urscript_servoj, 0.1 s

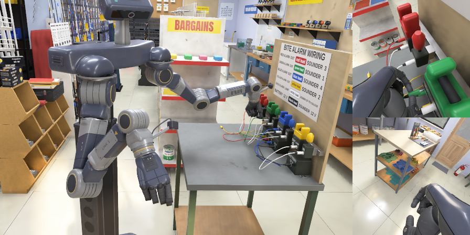R joints 67 28 -47 126 14 -105 43, 423 -343 184, 19 18 -97, 70 -71 0, 8, tips 17 30 106, 18 63 108, 7 44 74, -10 40 66, -21 39 60. L joints 59 62 -32 47 10 -85 94, 488 689 119, 45 -6 -89, 51 -80 31, 0, tips 19 -35 106, 19 -56 108, 7 -45 62, -10 -43 56, -22 -42 51. Torso joints 627. Base. Camera 722 -942 661, -40 85 -33, 90 44 5
servoj([1.1672, 0.4907, -0.8272, 2.2014, 0.2446, -1.8256, 0.7565]) # right
rq_move(233) # right
set_thumb([0.017, 0.030, 0.106]) # right
set_index([0.018, 0.063, 0.108]) # right
set_middle([0.007, 0.044, 0.074]) # right
set_ring([-0.010, 0.040, 0.066]) # right
set_little([-0.021, 0.039, 0.060]) # right
servoj([1.0379, 1.0831, -0.5573, 0.8121, 0.1701, -1.4752, 1.6460]) # left
rq_move(254) # left
set_thumb([0.019, -0.035, 0.106]) # left
set_index([0.019, -0.056, 0.108]) # left
set_middle([0.007, -0.045, 0.062]) # left
set_ring([-0.010, -0.043, 0.056]) # left
set_little([-0.022, -0.042, 0.051]) # left
set_torso([0.627])
set_base([0.000, 0.000, 0.0000])

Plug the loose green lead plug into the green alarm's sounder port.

set_thumb([0.017, 0.031, 0.106]) # right
set_middle([0.007, 0.043, 0.073]) # right
set_little([-0.021, 0.039, 0.059]) # right
servoj([1.0275, 1.0981, -0.5544, 0.7823, 0.1707, -1.4605, 1.6457]) # left
rq_move(255) # left
set_thumb([0.020, -0.044, 0.102]) # left
set_index([0.021, -0.047, 0.102]) # left
